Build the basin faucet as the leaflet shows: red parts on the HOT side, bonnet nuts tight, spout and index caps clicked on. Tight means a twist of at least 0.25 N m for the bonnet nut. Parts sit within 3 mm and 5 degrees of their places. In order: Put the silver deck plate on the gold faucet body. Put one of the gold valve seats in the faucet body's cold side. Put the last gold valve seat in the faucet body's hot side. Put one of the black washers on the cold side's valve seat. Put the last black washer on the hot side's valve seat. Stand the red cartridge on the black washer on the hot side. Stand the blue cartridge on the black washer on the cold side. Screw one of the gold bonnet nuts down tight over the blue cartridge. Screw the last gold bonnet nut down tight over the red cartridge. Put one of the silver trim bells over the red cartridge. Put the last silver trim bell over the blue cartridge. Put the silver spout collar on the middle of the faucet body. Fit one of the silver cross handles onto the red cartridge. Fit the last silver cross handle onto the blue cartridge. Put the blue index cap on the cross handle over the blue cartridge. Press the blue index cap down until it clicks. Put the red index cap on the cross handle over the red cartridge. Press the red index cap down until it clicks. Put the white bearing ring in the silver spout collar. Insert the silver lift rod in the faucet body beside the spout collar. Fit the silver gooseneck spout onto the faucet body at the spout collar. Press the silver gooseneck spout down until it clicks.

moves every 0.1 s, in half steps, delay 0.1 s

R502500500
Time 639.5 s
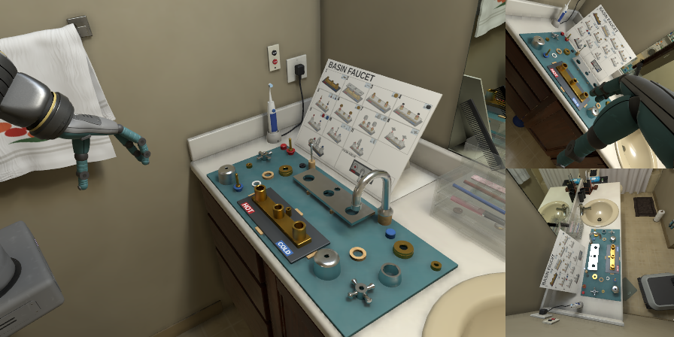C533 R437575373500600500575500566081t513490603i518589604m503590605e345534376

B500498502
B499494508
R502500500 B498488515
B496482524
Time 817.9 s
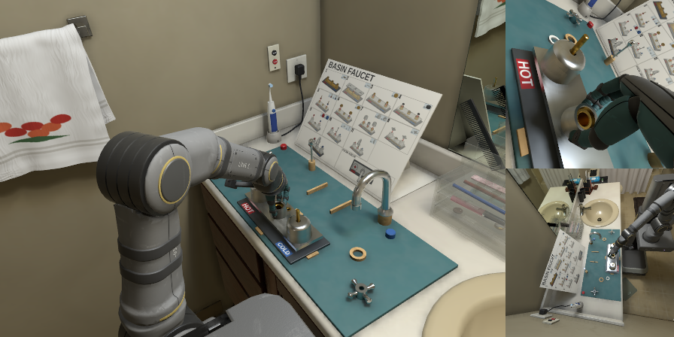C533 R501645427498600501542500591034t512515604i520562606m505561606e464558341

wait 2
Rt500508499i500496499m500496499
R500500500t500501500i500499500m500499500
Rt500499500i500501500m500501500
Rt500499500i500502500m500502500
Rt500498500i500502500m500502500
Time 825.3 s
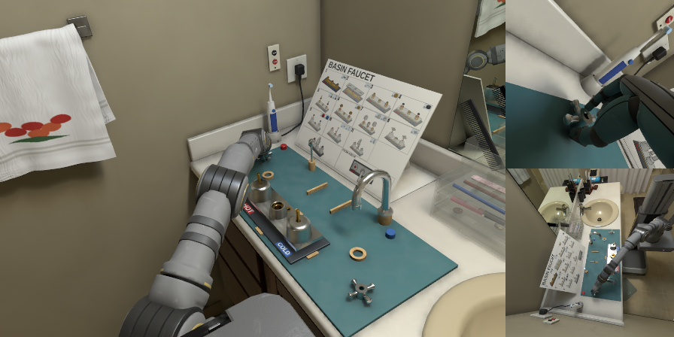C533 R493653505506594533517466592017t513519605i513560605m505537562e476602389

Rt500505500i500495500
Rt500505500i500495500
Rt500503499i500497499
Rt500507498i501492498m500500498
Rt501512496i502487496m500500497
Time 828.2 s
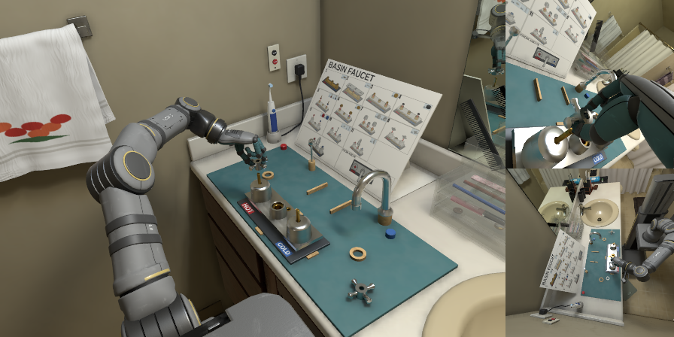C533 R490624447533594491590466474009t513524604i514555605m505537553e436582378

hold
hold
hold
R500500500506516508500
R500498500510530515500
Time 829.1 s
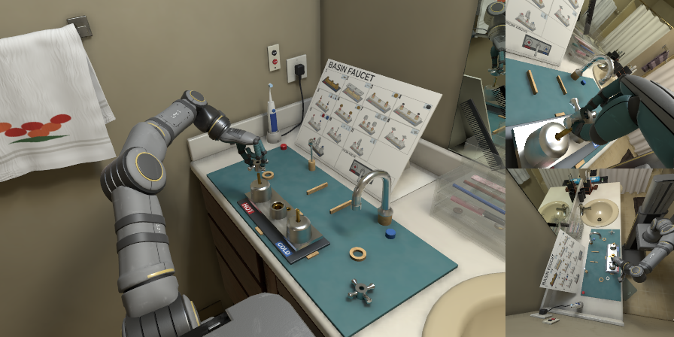C533 R490624447525596491587473459009t513524604i514555605m505537553e440585382

hold
R500500500
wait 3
R500502500
R500504500500502500500
R500508500
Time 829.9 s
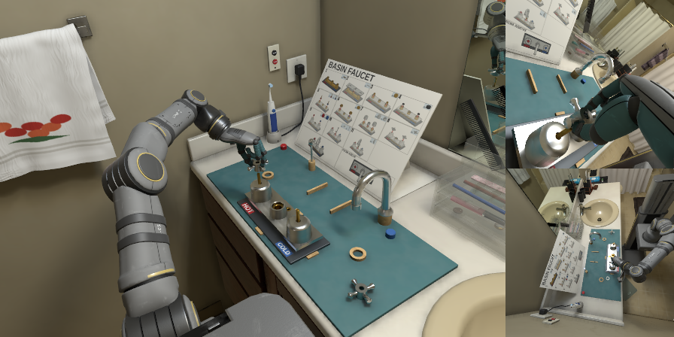C533 R490625447525596491587474458009t513524604i514555605m505537553e440586382

R500512500
R500514500
R500516500
R500516500
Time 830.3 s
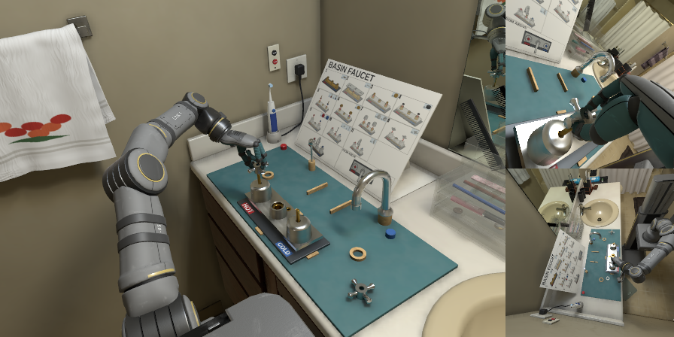C533 R490627447525596491587474458009t513524604i514555605m505537553e440586383

R500516500
R500514500
R500516500
R500514500
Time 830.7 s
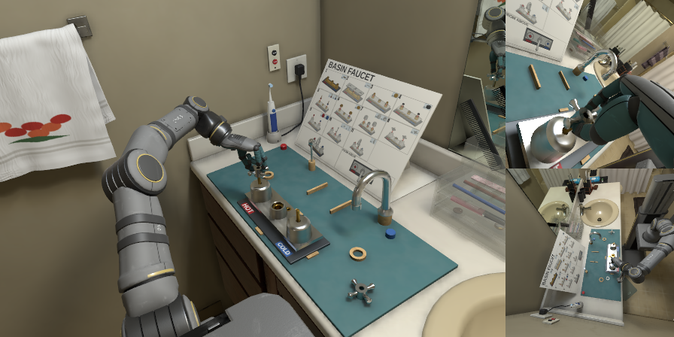C533 R490629447525596491587474458009t513524604i514555605m505537553e440587383

R500516500
R500516500
R501516502
R501516502
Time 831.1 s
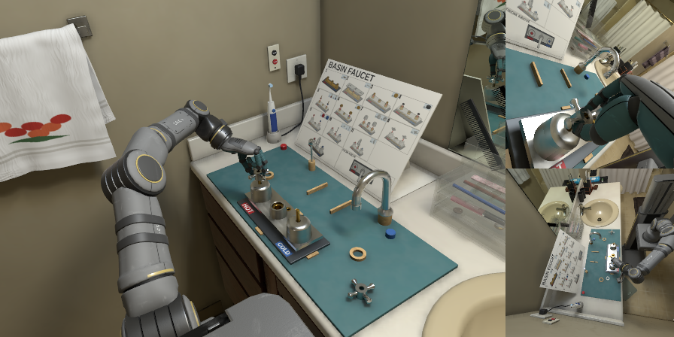C533 R490632447525596491587474458009t513524604i514555605m505537553e439587383

R501516502
R500516500
R500514500
hold
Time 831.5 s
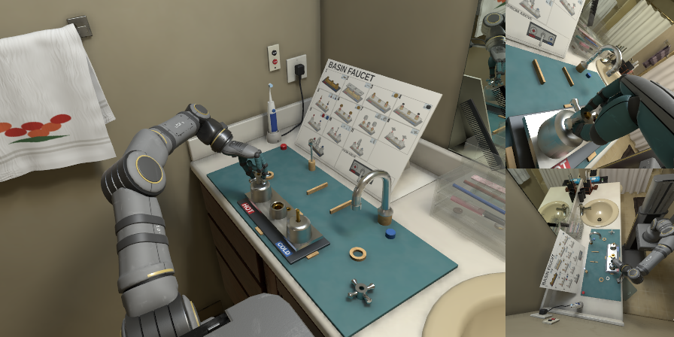C533 R490634447525596491587474458009t513524604i514555605m505537553e439588383

hold
hold
hold
Rt502509498i501492498m500501500
Rt500502500i500498500m500501500
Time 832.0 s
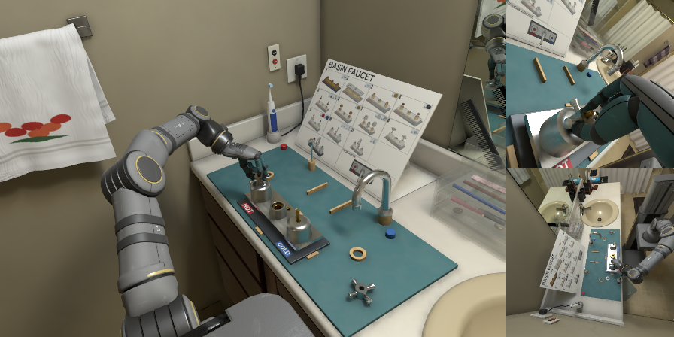C533 R490635447525596491587474458009t513524604i514555605m505537553e439588383

Rt500499500i500501500m500499500
Rt500499500i500501500m500499500
Rt500498500i500502500
hold
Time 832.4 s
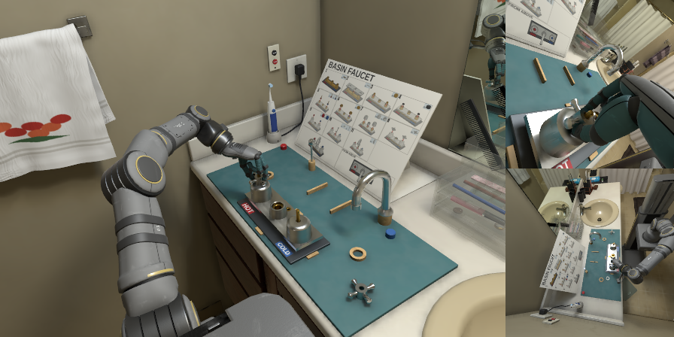C533 R490635447525596491587474458012t513522605i513557605m505537553e439588383

hold
Rt500499500m500500502
R502494499t500498500i500502500m500500505
R502468499t500495500i499504500m500499506
R504438495501500502500i499504500m500500505
R510402485502500504500m500500504
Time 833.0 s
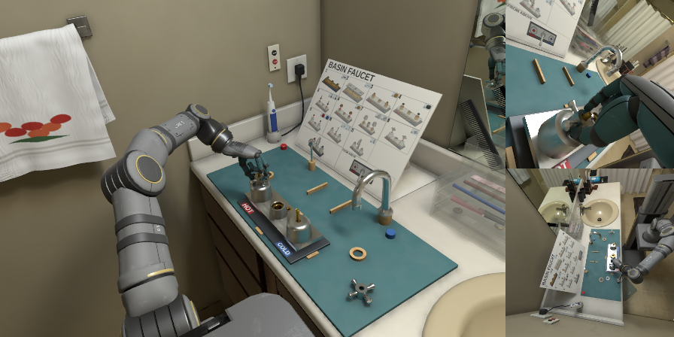C533 R490633447525596491587474458017t513518605i513560605m505536558e439588383

R519382472501500506500m500501503
R533382446502498508500i500501500
R547400423503498510500
R562434399503498510500
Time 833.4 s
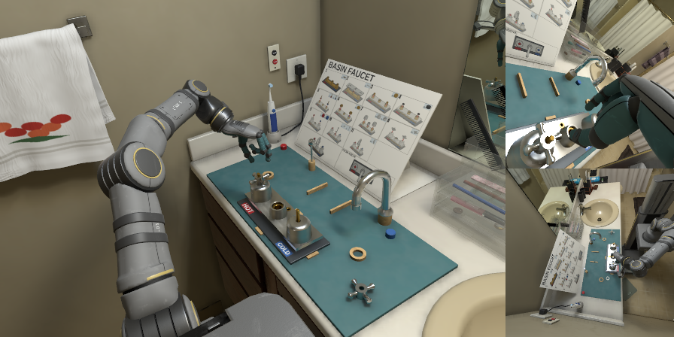C533 R493616442522597492588477458021t513516605i512563605m505537562e441581379

R572470385503500510500
R576506378503500510500
R577530376503500510500
R575550376504500512500
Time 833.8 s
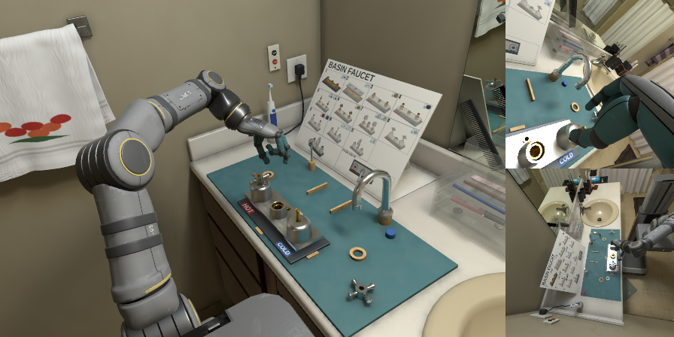C533 R504611425517598494589482458021t513516605i512563605m505537562e444568365

R572562380504498512500
R570570384504498512500
R569574386502498512500
R567574387502498512500
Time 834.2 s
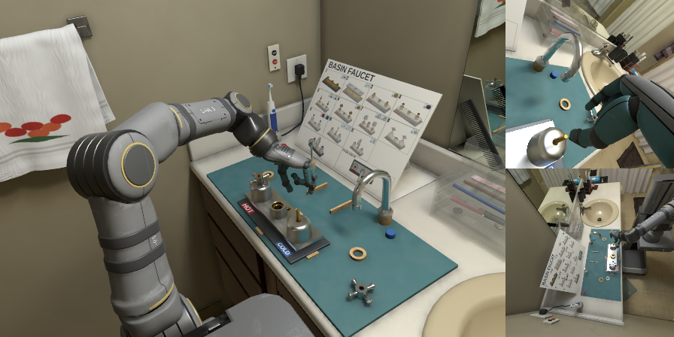C533 R515620407511599497590488458021t513516605i512563605m505537562e451559349

R567574387503500510500
R567574387503500510500
R567574387503500510500
R568574389503500510500
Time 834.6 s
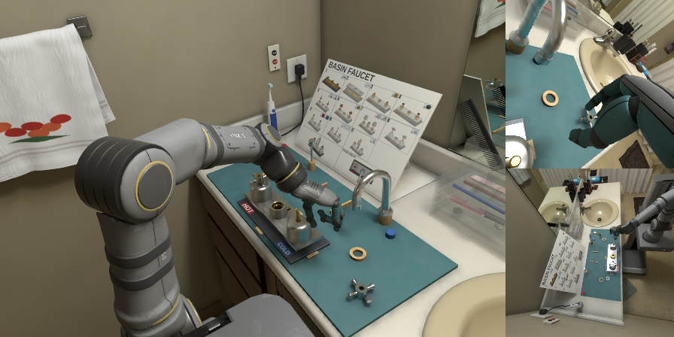C533 R525631389505600498591494458021t513516605i512563605m505537562e459557338

R565570393502500508500
R556562405503500505500
R545550422502500504500
R529532448
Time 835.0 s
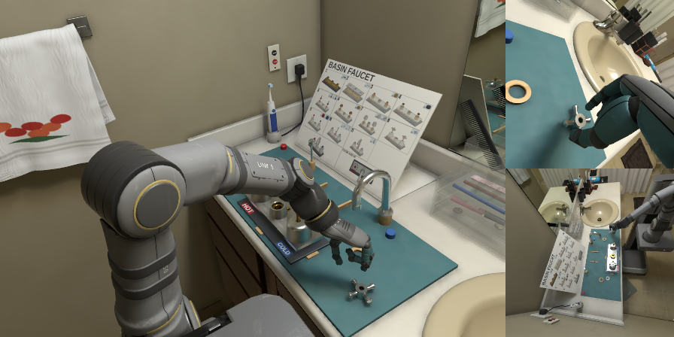C533 R535642373501600500591499458021t513516605i512563605m505537562e463557332

R515518474
hold
hold
hold
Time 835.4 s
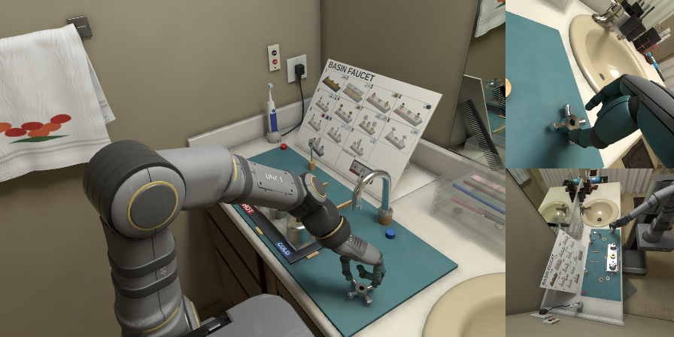C533 R538645368500600500591500458021t513516605i512563605m505537562e463557332

hold
R502516504500502500500
R505532504500504500500
R504544503
R504546503500504500500
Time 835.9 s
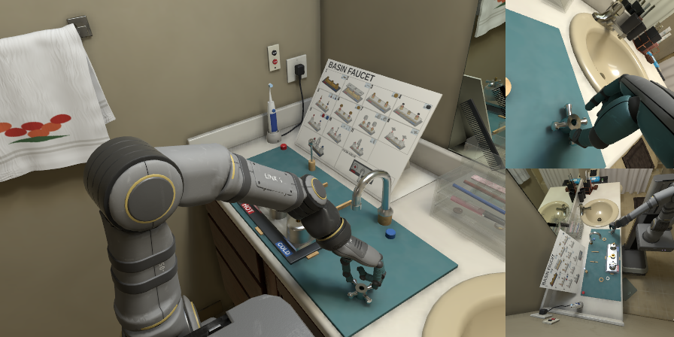C533 R538647368500600500591500458021t513516605i512563605m505537562e461557337

R503534501
hold
hold
hold
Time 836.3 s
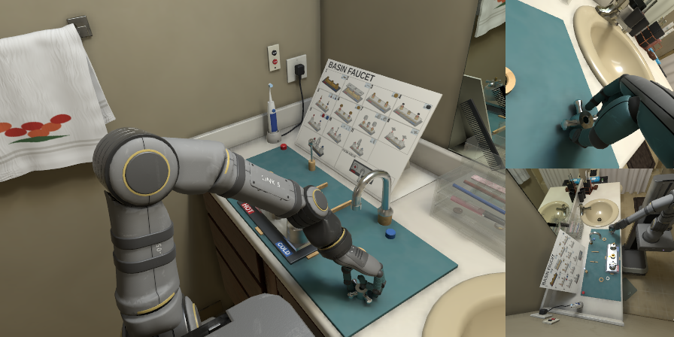C533 R539653369500600500590500456021t513516605i512563605m505537562e458559348

hold
Rt500503500i500497500
Rt500505500i500494500
Rt500505500
Rt500505500i500494500
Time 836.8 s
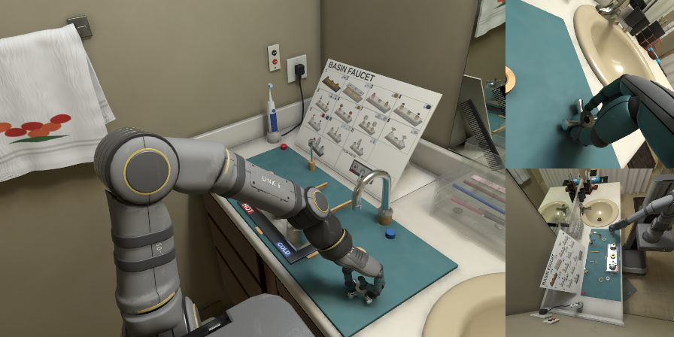C533 R539653368500600500590500456015t513520605i513558606m505537562e458559349

Rt500499500i500494500
Ri500494500
Rt500501500i500498500
R498500501t501507499i501494498
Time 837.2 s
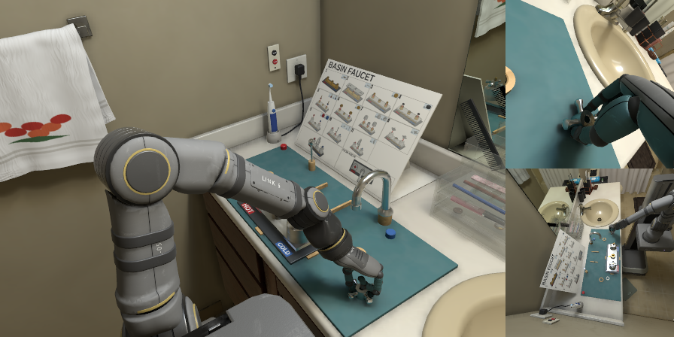C533 R539653368500600500590500456013t513520605i513553606m505537562e458559349

Rt501512498i502491497m500500497
Rt500509498i501493498
R497494504t500509498i501492498
R493474513500498500500t500507498i500494498m500500497
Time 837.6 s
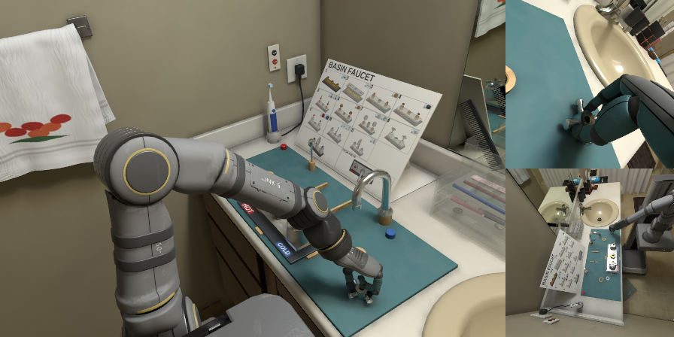C533 R538653368500600500590500456010t513522605i513553605m506537559e458559348

R484448525500496500500
R467428549500494500500t501506499i501493498m500500497
R450418572500490500500
R438416592498488501500t501508499i501492498m500500498
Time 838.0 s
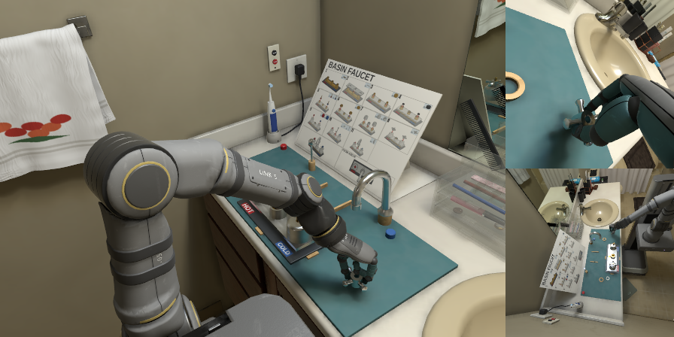C533 R536646373500600501591500458011t513522604i513553605m506537556e460557340

R430416603498486501500t501510498i502491498m500500498
R426418607500486500500t501511497i502490497m500500498
R425420610500486500500t501512497i502488496m500501498
R423428611500486500500t501513496i502487495
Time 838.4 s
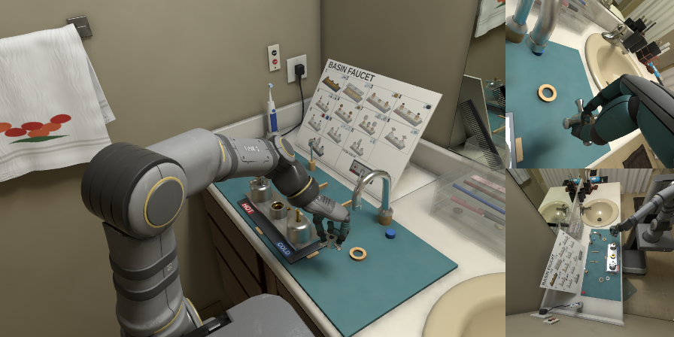C533 R524632390500600500594500465010t513523605i513552605m506537554e463557332

R426438607500488500500t501514496i502486495
R437468590500490500500
R453496568
R471510540
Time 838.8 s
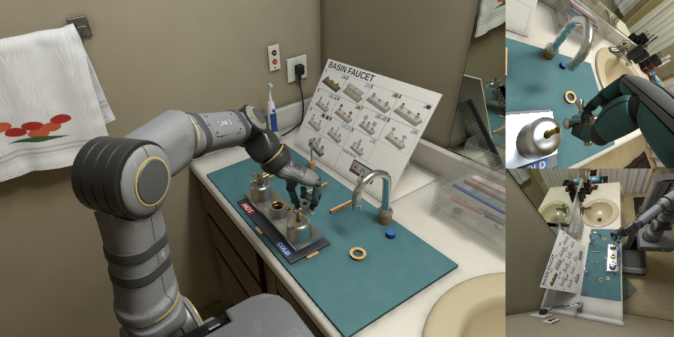C533 R515625403501600500595499470010t513523605i514552605m506538553e458557339

R486510521
R496504509501498502500
hold
hold
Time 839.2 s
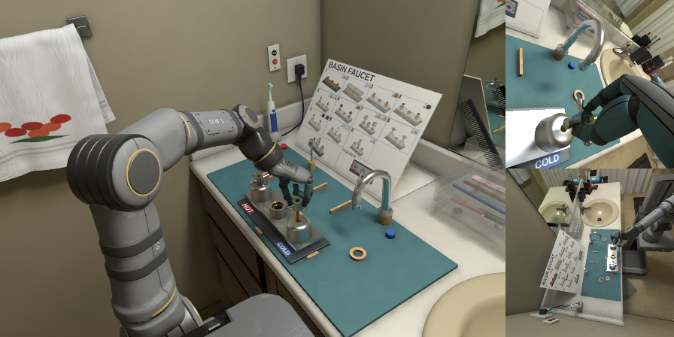C533 R512626407500600500596500471010t513523605i514552605m506538553e454558344

hold
hold
R501500502496502497500
R502502504494504497500
R502504504
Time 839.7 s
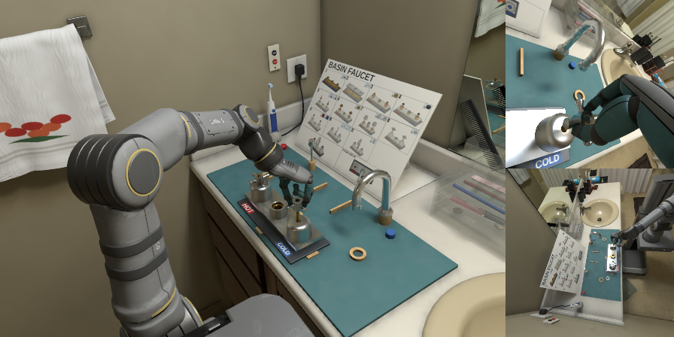C533 R512626407500600500596500471010t513523605i514552605m506538553e454558344

R500506504
R499510503
R500512500
R500514500
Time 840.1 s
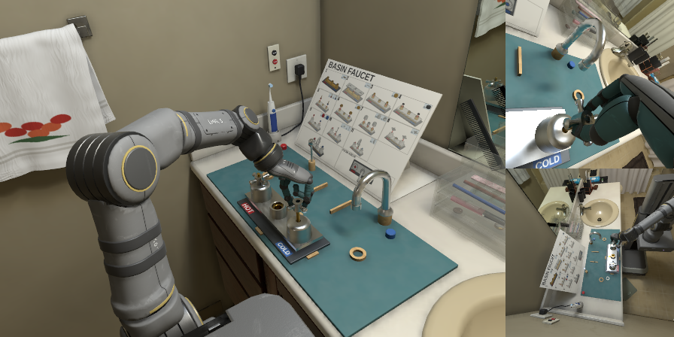C533 R512627408501600498595498470010t513523605i514552605m506538553e452559347

R500516500
R500516500t502514496i501488496
R501516502
R501516502
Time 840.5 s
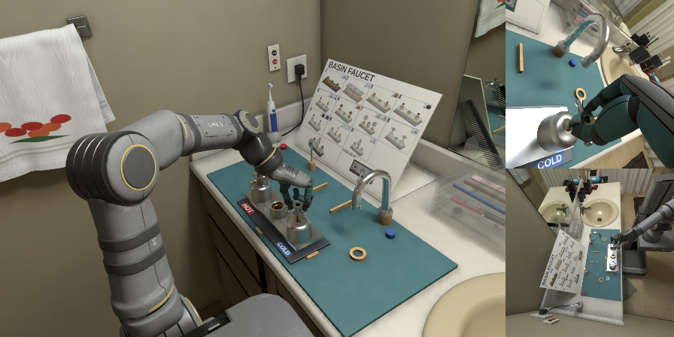C533 R512630407501600497595498470010t513523605i513552605m506538553e451559348

R501516502
R501516502
R501516502
R501516502
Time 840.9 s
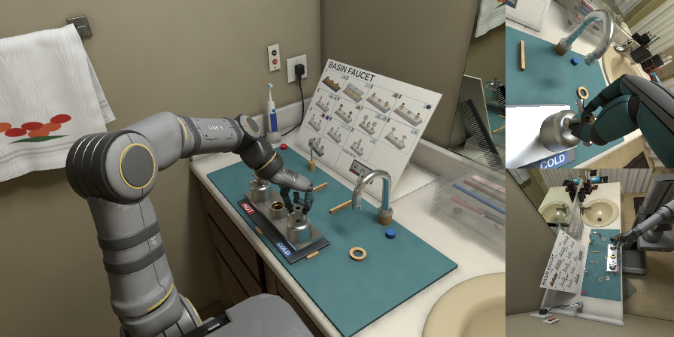C533 R512633407501600498595498470010t513523605i513552605m506538553e451559349

R500516500
R500516500
hold
hold
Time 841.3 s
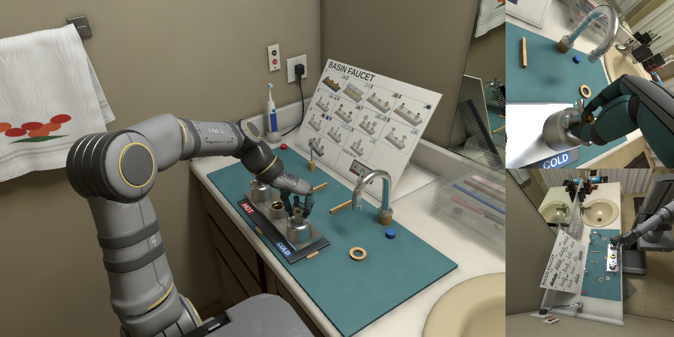C533 R512635407501600498595498470010t513523604i513552605m506538553e450560350

R501502502
hold
hold
Rt501512497i502489497
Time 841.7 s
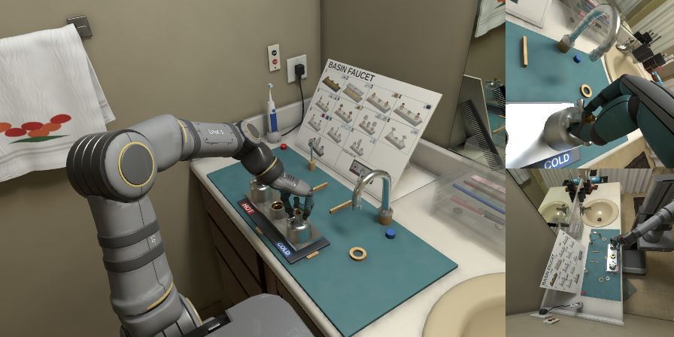C533 R512635407501600498595498470010t513523604i513552605m506538553e450560350

Rt500505499i500496499
Rt500499500i500501500
Rt500499500
Rt500498500i500501500
Rt500498500i500502500
Rt501497500i500503500
hold
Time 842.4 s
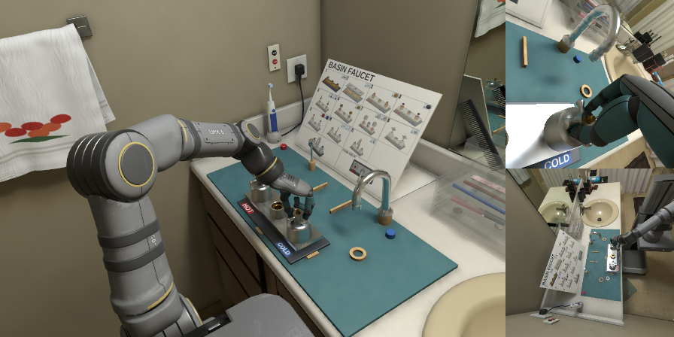C533 R512635407501600498595498470014t513520605i513554605m506538553e450560351

Rt500499500i500503500m500499503
R500488500t499501500m500499506
R500470500i500502500m500498506
R500462500m500500505
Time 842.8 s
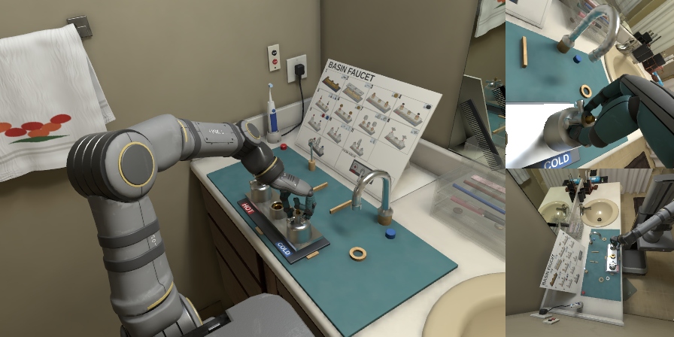C533 R512635407501600498595498470017t513519605i513558605m506537557e450560350

R500470500m500500504
Rm500500502
Rm499500502
hold
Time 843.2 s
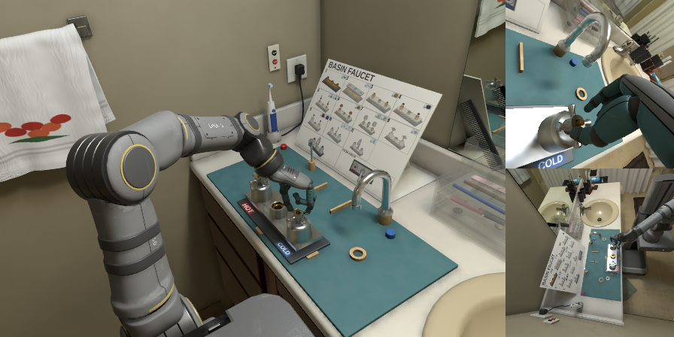C533 R513630407501600498595498470016t513519605i513559605m506536561e451559348

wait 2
Rt500497501i500505501m500500504
Rt500488501i502514501m500503517
Rt500478500i504522500m499520535
Rt500475498i506521499m500546537
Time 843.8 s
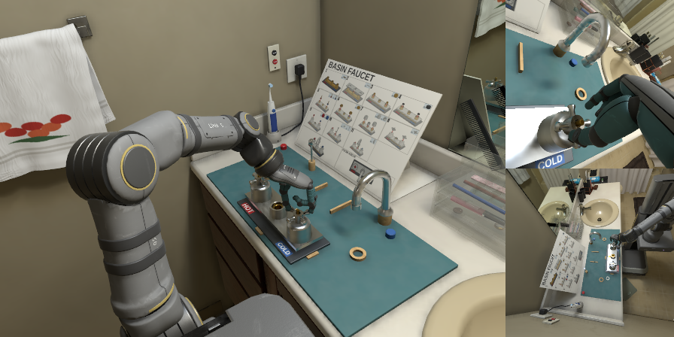C533 R512630407501600498595498470028t513512606i514569607m505537574e451559348

Rt500481497i505515498m499545524
Ri504509498m502535507
hold
Ri501502499
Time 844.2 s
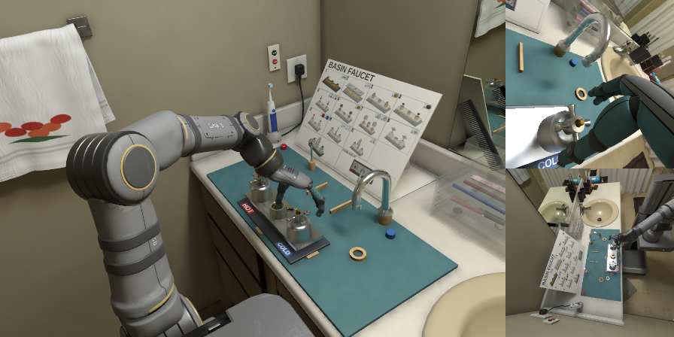C533 R512630407501600498595498470081t512491603i520588605m505586606e451559348

hold
hold
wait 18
R512474501500494500500t500508501i500494501m500497500
R530452497499484498500t500514501i500488501m500491500
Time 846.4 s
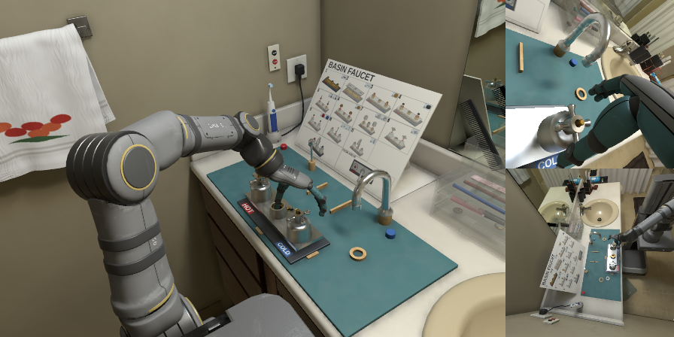C533 R512630407501600498595498470081t513490603i520589604m505589605e451559348

R567450480501470497500t500516501i500485501m500488500
R600466463501456497500t500514500i500487500m500488500
R620494445503446496500t500513500i500488500m500488500
R627514437503438496500t500511500i500488500m500488500
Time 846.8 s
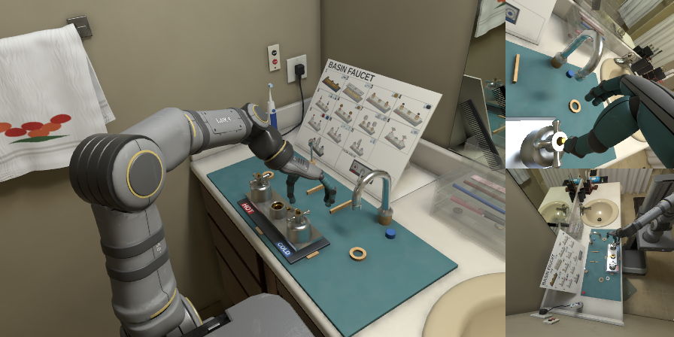C533 R520624405502600498598497482057t513506604i520573605m505578605e456557342

R621530442503436496500t500505500i500495500m500488500
R617536451503436496500t500503500i500496500m500495500
R609538474502440495500t500502500i500498500m500495500
R603536497502448492500t500503500i500497500m500499500
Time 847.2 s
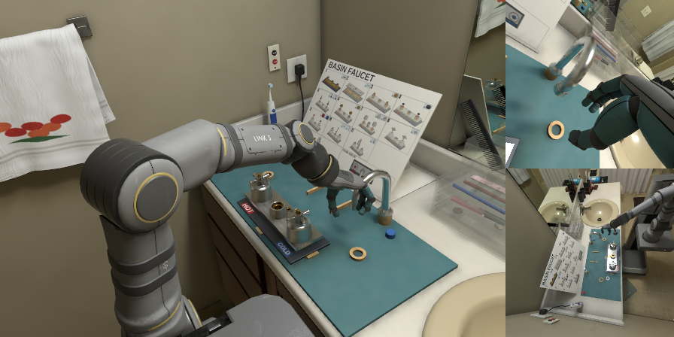C533 R539628396502600500599498515037t513515604i520564605m505564605e462557335

R600538517503452489500t500499500i500499500
R596550540502454492500t500501500i500499500m500499500
R591564560503450494500t500506499i499497499m500496499
R574574567504454495500t500499500i499500500m500499500
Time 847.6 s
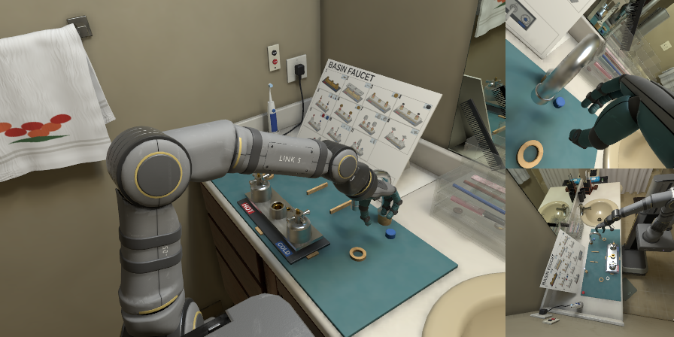C533 R554633397506600502591494541034t513516604i520561605m505563605e464560348

R553576560505462497500t500499500i500501500
R530560543505474497500
hold
hold
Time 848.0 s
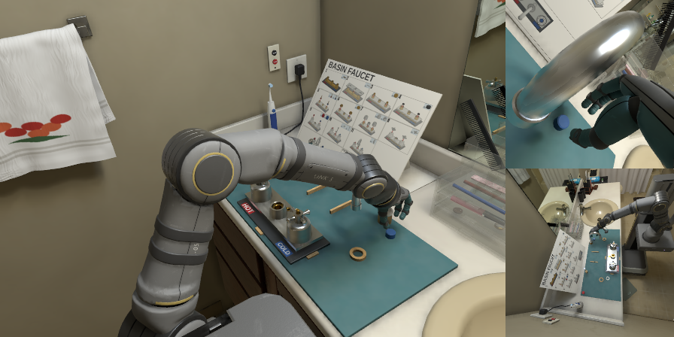C533 R564644406507600504580492560032t512517604i520561605m505562605e478565354

hold
R497502504
hold
hold
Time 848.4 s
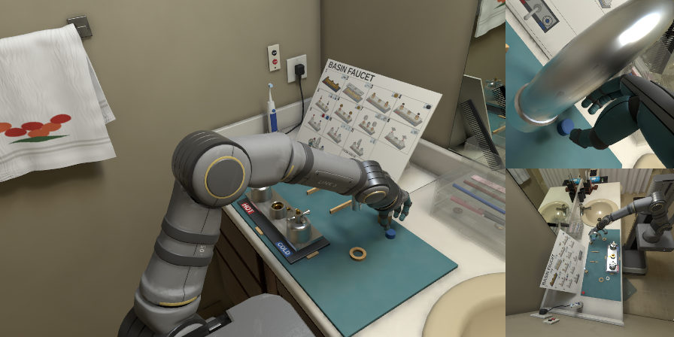C533 R564646407508600505578491562032t512517604i520561605m505562605e480566354

R498512501
R496530502498500501500
R496540502
R496542502
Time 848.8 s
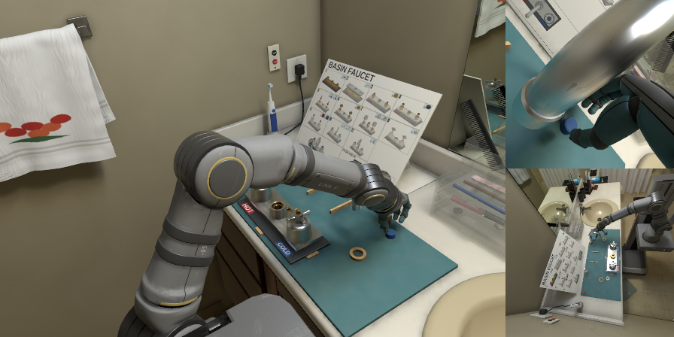C533 R564649408507600505578491562032t512517604i520561605m505562605e481567355

R498534501
R500526500
R498516501
hold
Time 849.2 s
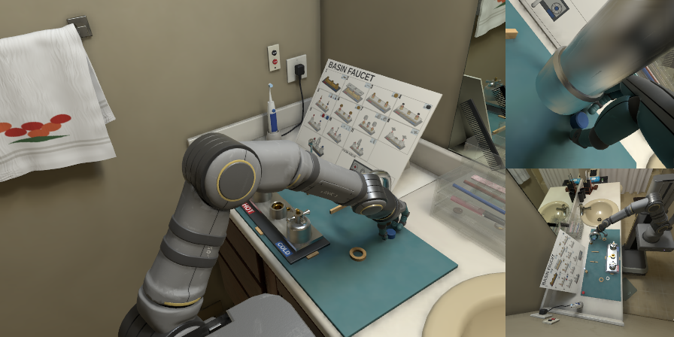C533 R564654408507600505578491562032t512517604i520561605m505562605e483568355

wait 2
Ri500499500m500499500
Rt500504500i500496500m500495500
hold
Ri500496500m500495500
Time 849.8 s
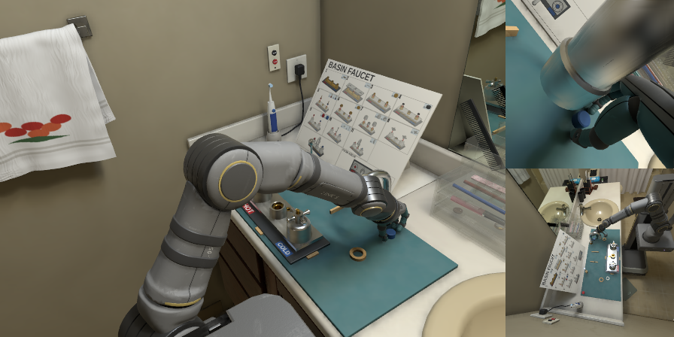C533 R564654407507600505578492562030t512517604i520560605m505560605e484568355

Rt500504500i500496500m500495500
Ri500496500m500495500
Rt500505500i500495500m500495500
Ri500495500m500495500
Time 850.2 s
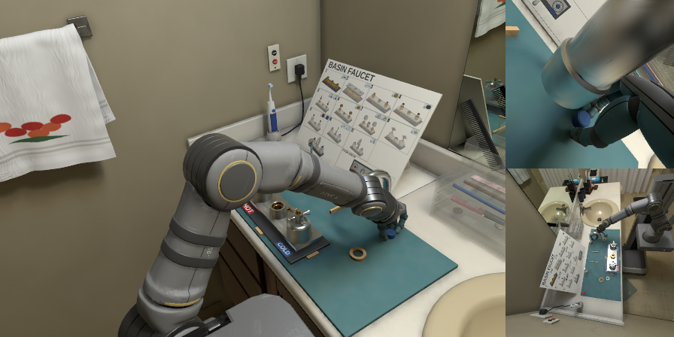C533 R564654407507600505578492562023t512519604i520555605m505554605e484568355

Rt500505500i500495500m500495500
Rt500501500i500495500m500495500
Rt501504499i500499499m500499499
Rt501512497i499497498m500497497
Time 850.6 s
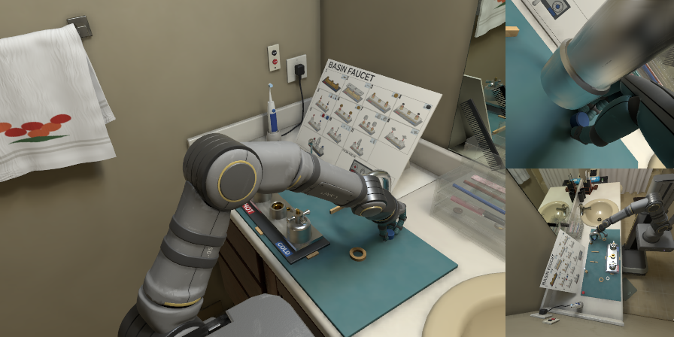C533 R564654407507600505578492562018t512520605i520550606m505549606e484568355

Rt502520494i498494497m500494496
Rt502522493i498492497m499492496
Rt501518495
R497482499t501512497i499494498m499495498
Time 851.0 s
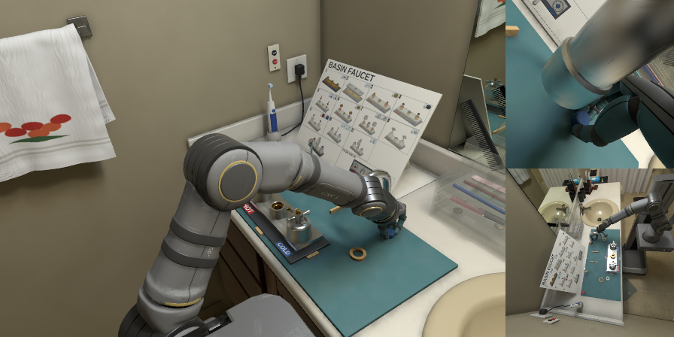C533 R564654407507600505578492562014t513523604i520550605m505549604e484568355

R495456496500498500500
R488424482500494500500
R476402463500490500500t500513497
R457396444500488500500
